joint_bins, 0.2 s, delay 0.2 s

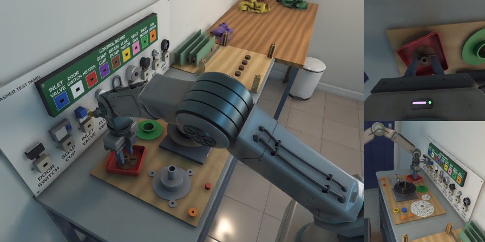R joints -18 54 -28 77 28 55 -22, 678 19 889, 1 0 -100, 11 -99 0, 37. Torso joints 532. Base. Camera 275 358 1527, 36 -63 -69, -85 -53 4

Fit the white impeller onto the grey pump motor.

143 129 129 122 126 132 117 85 128 128 128 128
